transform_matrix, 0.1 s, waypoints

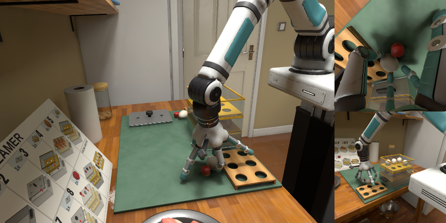R 528 199 41, -17 -12 -98, 10 -99 11, 60, tips 0 -38 146, 112 -36 129, 22 31 146, -22 31 147, -113 -37 129. Base. Camera 751 756 459, -14 -91 -38, -99 16 -4
matrix: 0.980 0.102 -0.169 0.528 0.082 -0.989 -0.122 0.199 -0.180 0.106 -0.978 0.041; gripper: 0.060; thumb: 0.000 -0.038 0.146; index: 0.112 -0.036 0.129; middle: 0.022 0.031 0.146; ring: -0.022 0.031 0.147; little: -0.113 -0.037 0.129
base: 0.000 0.000 0.000

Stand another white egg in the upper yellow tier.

matrix: 0.983 0.093 -0.160 0.528 0.073 -0.989 -0.128 0.199 -0.170 0.114 -0.979 0.042; gripper: 0.042; thumb: 0.000 -0.028 0.146; middle: 0.016 0.022 0.146; ring: -0.016 0.022 0.147; little: -0.113 -0.037 0.130
base: 0.000 0.001 0.000
